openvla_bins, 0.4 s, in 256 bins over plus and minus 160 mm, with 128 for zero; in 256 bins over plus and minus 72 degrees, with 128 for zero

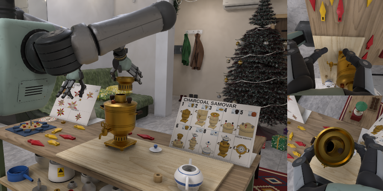R -93 -87 1270, 11 64 77, 99 2 -15, 94, tips 0 -58 145, 23 77 145, 0 53 147, -23 78 145. L -369 -1 1354, -1 98 18, 60 -14 79, 40, tips 0 30 145, 23 -100 131, 0 -28 146, -23 -100 131. Base. Camera 536, 1 -98 -19

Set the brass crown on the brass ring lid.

108 136 141 128 128 126 158 128 128 128 128 128 128 128 128 128 128 128 128 128 128 128 128 128 128 79 128 128 128 128 128 128 128 128 128 128 128 128 128 128 128
